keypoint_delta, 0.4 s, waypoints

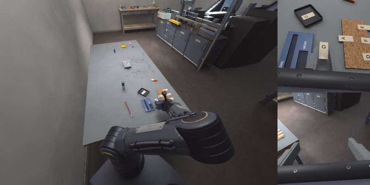R 480 364 -21, 39 34 86, 91 -1 -41, 110. L 151 605 453, -22 64 73, 96 0 29, 22. Camera 659, 0 74 67, 100 0 0

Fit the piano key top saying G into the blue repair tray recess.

R500500500500500500500500500 L468509476497500498505500501
